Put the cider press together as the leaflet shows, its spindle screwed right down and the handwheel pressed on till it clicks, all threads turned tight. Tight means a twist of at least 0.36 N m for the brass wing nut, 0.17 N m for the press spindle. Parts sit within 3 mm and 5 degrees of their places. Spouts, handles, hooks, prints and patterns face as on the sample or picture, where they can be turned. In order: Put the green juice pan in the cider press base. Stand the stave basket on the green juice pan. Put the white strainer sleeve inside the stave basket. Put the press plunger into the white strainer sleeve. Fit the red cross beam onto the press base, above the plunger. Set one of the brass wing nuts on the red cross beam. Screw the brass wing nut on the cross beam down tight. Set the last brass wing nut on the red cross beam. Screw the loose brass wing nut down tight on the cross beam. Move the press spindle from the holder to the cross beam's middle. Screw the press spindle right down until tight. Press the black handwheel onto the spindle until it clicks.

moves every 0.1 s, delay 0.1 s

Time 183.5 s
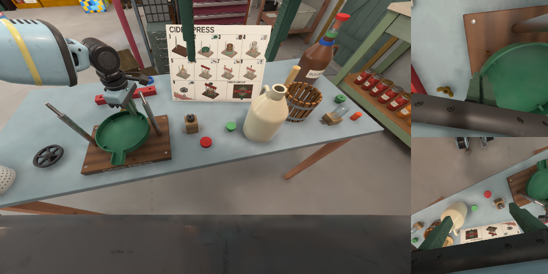C556 R507528305500600500400500500110e579492284 L429603345500600501488501401004e389519284 E500556

hold
hold
hold
L497501499498497500500
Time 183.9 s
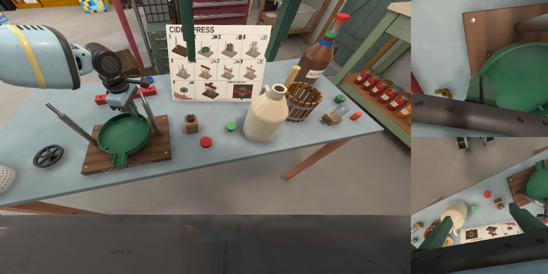C556 R507528305500600500400500500110e579492284 L429604345500600501488501401004e390520284 E500556

L495503499498495500500
L494505498498495500500
L495505498498496500500
L497507499
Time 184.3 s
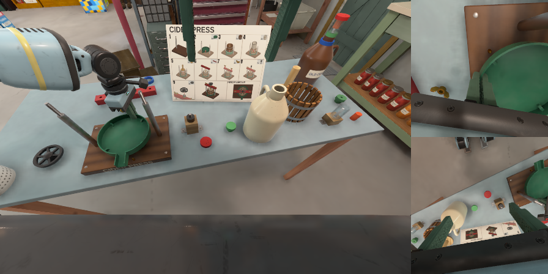C556 R507528305500600500400500500110e579492284 L427606345500600500494500400004e389521284 E500556

L499508499
L500509499
L500509500
L500508500
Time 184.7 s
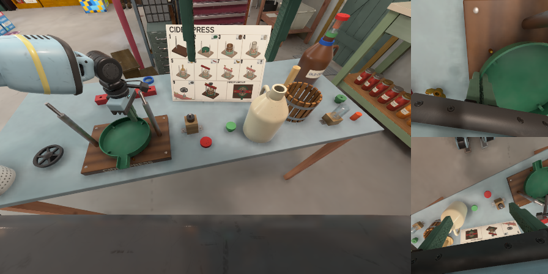C556 R507528305500600500400500500110e579492284 L427610345500600499495499400004e389522285 E500556

L500507500
hold
hold
hold
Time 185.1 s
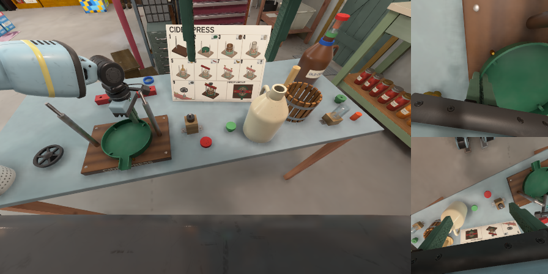C556 R507528305500600500400500500110e579492284 L427613345500600499495499400004e390524286 E500556

R500500500500500500460 L500500499500500499528
R500500500500500500460
R500500500500500500460
R500500500500500500460
R500500500500500500460
